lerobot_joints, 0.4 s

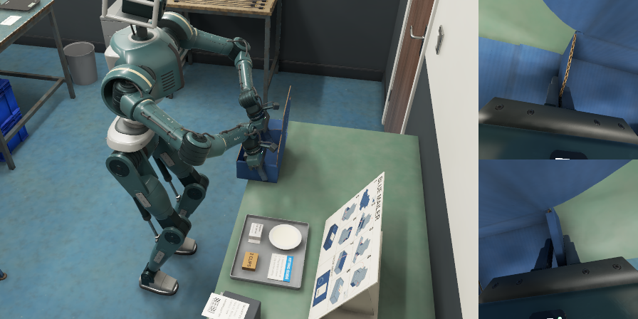R joints 77 31 -106 98 54 -64 80, 494 -109 828, 34 2 -94, 1 -100 -1, 22. L joints 61 35 -91 106 35 -74 81, 478 115 823, 46 1 -89, 2 -100 0, 3. Torso joints 422. Base. Camera 710 -1486 2080, -17 74 -65, 98 22 -1
{"right_j1.pos": 77.1, "right_j2.pos": 31.0, "right_j3.pos": -105.7, "right_j4.pos": 98.5, "right_j5.pos": 54.0, "right_j6.pos": -64.0, "right_j7.pos": 79.6, "right_grip.pos": 20, "left_j1.pos": 61.0, "left_j2.pos": 34.9, "left_j3.pos": -90.8, "left_j4.pos": 105.5, "left_j5.pos": 35.0, "left_j6.pos": -74.1, "left_j7.pos": 80.9, "left_grip.pos": 2, "t1.pos": 422.2, "forward.pos": 0.0, "left.pos": 0.0, "turn_left.pos": 0.0}

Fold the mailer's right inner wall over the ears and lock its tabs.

{"right_j1.pos": 77.0, "right_j2.pos": 32.4, "right_j3.pos": -108.0, "right_j4.pos": 103.0, "right_j5.pos": 42.7, "right_j6.pos": -64.5, "right_j7.pos": 87.6, "right_grip.pos": 5, "left_j1.pos": 59.9, "left_j2.pos": 35.2, "left_j3.pos": -91.5, "left_j4.pos": 105.3, "left_j5.pos": 32.9, "left_j6.pos": -72.6, "left_j7.pos": 81.7, "left_grip.pos": 0, "t1.pos": 422.2, "forward.pos": 0.0, "left.pos": -0.1, "turn_left.pos": 0.0}
